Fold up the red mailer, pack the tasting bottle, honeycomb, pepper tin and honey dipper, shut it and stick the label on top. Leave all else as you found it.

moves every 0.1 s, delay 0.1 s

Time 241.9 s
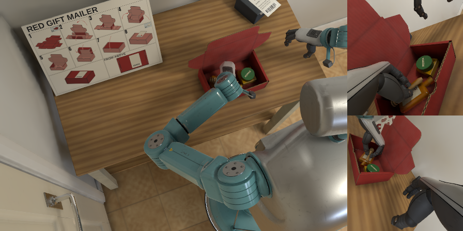C573 R611809406498600501423498564062t516508624i521585626m504585625e702753376 L548826383500600500493500400004t515464624i521446626m504445625e492783309

hold
Lt501493498i499506498m500503499
Lt500499500i500501500m500501500
Lt500501500i500499500m500499500
Lt500501500i500498500m500498500
Lt500502500i500498500m500497500
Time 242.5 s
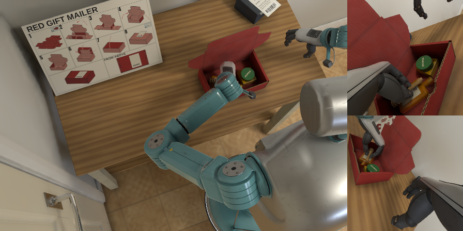C573 R611809406498600501423498564062t516508624i521585626m504585625e702753376 L548826383500600501493501400006t515466625i521445626m504444626e492783309

Lt500502500i500497500m500497500
Lt500508500i500490500m500491500
Lm500491500
Lt500505500
hold
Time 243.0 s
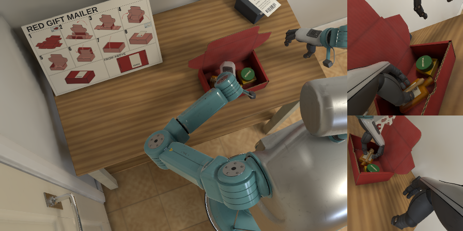C573 R611809406498600501423498564062t516508624i521585626m504585625e702753376 L548826383500600501493501400023t515473625i521435626m504435626e492783309

hold
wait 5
L500496500
L500489500
L500480498
L501473496
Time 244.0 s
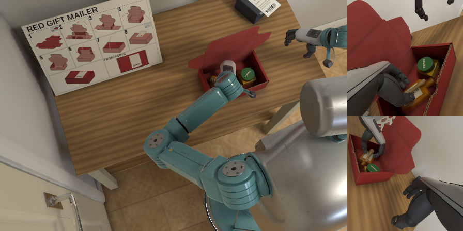C573 R611809406498600501423498564062t516508624i521585626m504585625e702753376 L548822383500600501493501400025t515473625i521434626m504433626e492782310

L502470494
L503472493e495489508
L503479493
L501490496499500500500
hold
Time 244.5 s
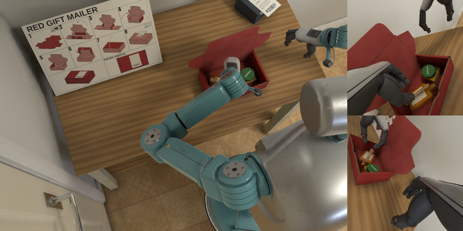C573 R611809406498600501423498564062t516508624i521585626m504585625e702753376 L549810380500600501493501400025t515473625i521434626m504433626e490778312

hold
hold
R498497500501495503500t499506500i500496500m500495500 L496497499503504499500t500504500i500495500m500496500
R496494501503490505500i500491500 L492495497505509499500t500509500i500490500m500490500
R495491501505487507500i500496500m500495500 L487494495507513499500t500509500
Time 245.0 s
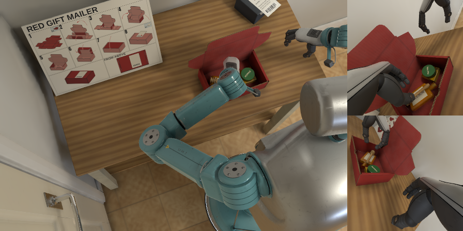C573 R611809407495600502420495560058t515510624i521584626m504583626e703753375 L548809380500600503490503401029t515475625i521432626m504431626e489778312

R494490501506485508500t500505500i500496500m500495500 L485494495509515499500t500507500
R494490501506483508500t500501500m500499500 L484493495509517498500
R494490502506483508500t501506499i500494499m500498499 L484492495509517498500
R493490502505483508500t500499500i500499500m500499500 L483491495509517498500
R493490502505483508500t500505499i500496499m500497499 L483492494510517498500
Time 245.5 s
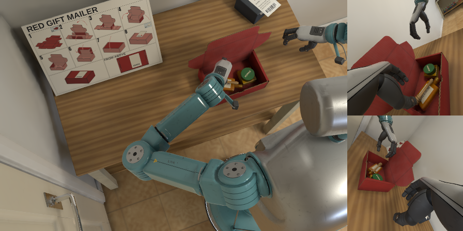C573 R607803407480598509409478534046t515517624i521576625m504578625e706748373 L541806377505598517463518409045t515483625i521424626m504423626e478772298

R493490502506483509500t500500501i500501500m500499500 L483493495510516498500
R493491502506483509500 L483493496509516498500
R493491502506483508500 L483493498509517498500
R492491502506483508500t500499500 L482493499509517498500
R491492502506482509500 L480492500509516498500
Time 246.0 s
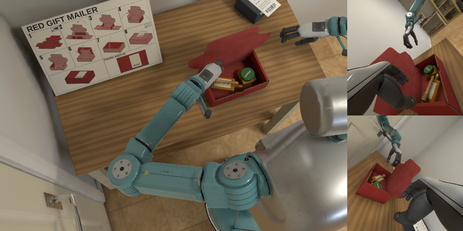C573 R602798409463592510407463503045t515517625i521576625m504577625e705748374 L532802376516594530439533428045t515483625i521424626m504423626e469760286

R491492502506482509500 L480492500509516499500
R492492502507483509500 L480493500509517499500
R492491502507483509500 L481493500509517498500
R491493503506483509500 L483492500510518497500
R491494503506483508500 L484492501510518498500
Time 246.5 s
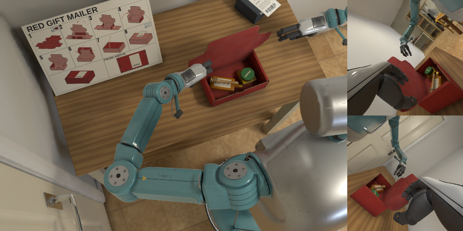C573 R597794409446584506418450471045t515517624i521576625m504577625e701755376 L522798376528588539423545455045t515483625i521424626m504423626e467756282

R491496504506483508500 L486492503510517498500
R490496504506483508500 L489493505509517498500
R490498504506483508500 L491494507509517498500
R490498504506483508500e474510514 L492494509509516498500
R490498504506483508500 L493494509509516498500
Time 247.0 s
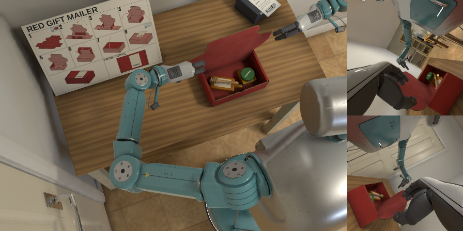C573 R592791411434575496440444443045t515517624i521576625m504577625e690765382 L516793378544579542416553488045t515483625i521424626m504423626e470763287

R490497504506484508500 L494494509509517499500
R491497504505486507500 L494495509510517499500
R493498503504488505500 L494495509509516498500
R496499502 L494495507508514498500
R498500500501498501500 L496495506506511499500
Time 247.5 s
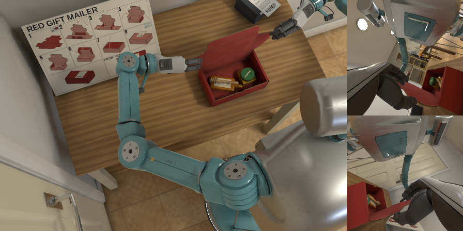C573 R587790412428567484464443426045t515517624i521576625m504577625e676768388 L514790383559570540420555522045t515483625i521424626m504423626e475765302

R500500500 L498497503503506500500
L499499501501502500500
L500501500
hold
hold
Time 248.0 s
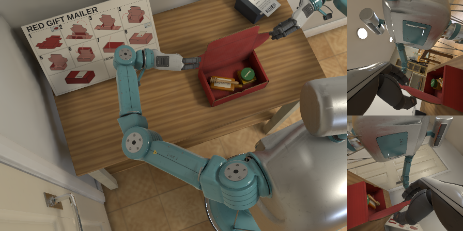C573 R587790412428567484464443426045t515517624i521576625m504577625e675768389 L513789384563568538422555531045t515483625i521424626m504423626e478764309

L500500500
R499501500 L500501500
R493507499 L505507504500501500500
R486513497 L511513507
R482517497 L515517510500501499500
R482517496498501499500 L516517509499500499500
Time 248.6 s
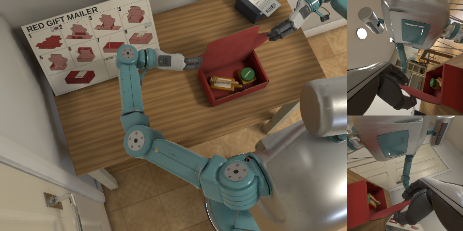C573 R584792412428567484464443426045t515517624i521576625m504577625e672770389 L515792385563568537422555531045t515483625i521424626m504423626e480766311

R487511496494504497500 L512511506495496498500
R494504497490508496500 L507504502490492496500
R498499496489511495500 L504499498487488496500e491502483
R499499494489513493500e520497493 L504498496486486498500
R499499493489515493500 L505499495487485498500
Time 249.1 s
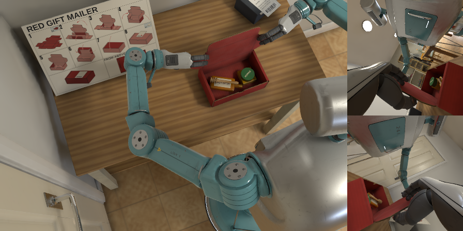C573 R579797410430569483454438437045t515516624i521576625m504577625e671773387 L520796388563569535423561517045t515483625i521424626m504423626e481769310

R499499493489515494500 L506499495488485497500m500500499
R498499493489516495500t501502500 L506499496488484496500
R497499493489516496500t502502500 L507499496488484496500
R496499491490516496500t503503500m500500501 L509499496489483495500t503497500
R494499491491517497500 L511500497491483496500
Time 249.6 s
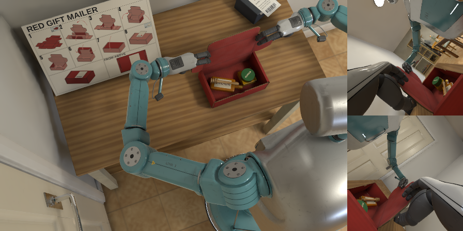C573 R578797407433574488433434465047t513515624i521576625m504577625e682771383 L523796386557575535426565481047t513486625i521424626m504424625e476769297

R490500489493515498500t504504500 L514500499494485497500t504496499
R486500487495512499500t504505500e507494499 L519500500497487498500t504495499
R481500485498507500500 L524500501
R478500484500503500500t502506499 L527500503500497499500t503494500e500499505
R477500485 L528500504t502494500e502500510
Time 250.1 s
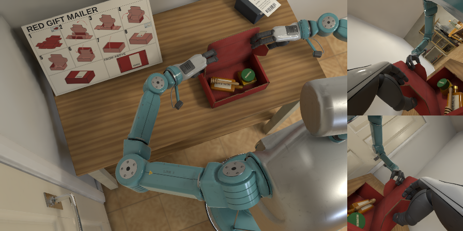C573 R573796401434575495425434489047t516515625i521576625m504577626e687769381 L530796385551576541437565458047t516485624i521424626m504423625e474769289

R481500488 L523499504500500500500
R497499498t501505500 L503499500t501494500
R515500511 L481500498
R526500519503497500500 L468501497502503502500
R529499520505494500500t499501500 L466499496503506505500t499499500
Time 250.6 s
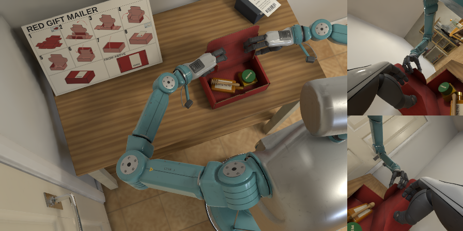C573 R569796399434575496425434489042t517519624i521576625m504577626e685769382 L535796386551576541437565458042t517480624i521424626m504423625e474769291

R528492515505494499500t499500500 L469492493503506505500t499500500
R526484510504496499500t498497500 L474484490502504504500t498503500
R523477505e517480498 L479478487501503502500t498504500e490483489
R520477502t499497500m500499499 L483477488e490483488
R513485500 L490485493500500500500
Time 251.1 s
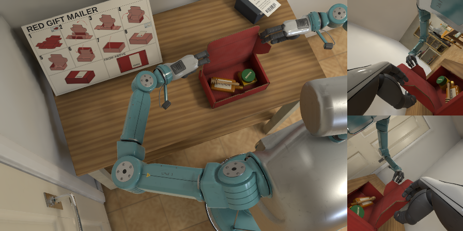C573 R583791406435576496426436479043t516519624i521576625m504577626e692765380 L520790381549577540430562466043t516481624i521424626m504423625e471764287

Lt500501500
L500499500
hold
hold
R497493493500504502500t500494500i500506500m500506500
